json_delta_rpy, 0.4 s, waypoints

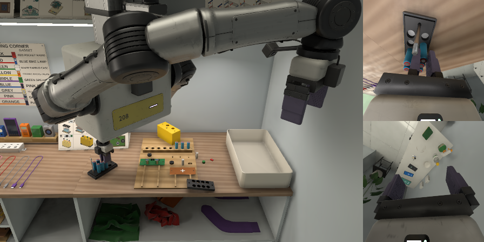R 579 31 723, 0 0 -100, 0 100 0, 94. L -366 93 78, 0 0 -100, 99 11 0, 16. Base. Camera 735 -486 944, -60 64 -47, 72 69 2

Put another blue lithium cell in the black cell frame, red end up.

{"right": {"position": {"x": -0.1, "y": -0.2, "z": -0.1}}, "left": {"position": {"x": -0.1, "y": 0.2, "z": -5.8}, "rotation": {"roll": 0.0, "pitch": 0.0, "yaw": 0.5}, "grip": 0.28}, "base": {"forward": -0.1, "left": -0.2, "turn_left": 0.0}}
